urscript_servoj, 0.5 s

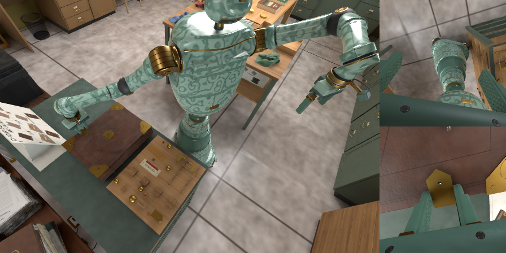R joints -32 25 84 80 77 -121 -65, -68 -689 93, -2 -2 -100, 49 -87 1, 31. L joints 134 35 -113 91 161 -114 88, 444 194 508, 0 0 -100, 0 -100 0, 110. Torso joints 487. Base. Camera 638 -447 1008, -46 29 -84, 41 91 8
servoj([-0.5518, 0.4397, 1.4599, 1.3896, 1.3384, -2.1115, -1.1296]) # right
rq_move(182) # right
servoj([2.3433, 0.6107, -1.9685, 1.5865, 2.8122, -1.9899, 1.5285]) # left
rq_move(0) # left
set_torso([0.487])
set_base([0.000, 0.000, 0.0000])

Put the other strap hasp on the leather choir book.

servoj([-0.5523, 0.4392, 1.4582, 1.4020, 1.3479, -2.1249, -1.1134]) # right
rq_move(147) # right
set_base([0.000, 0.000, 0.0003])
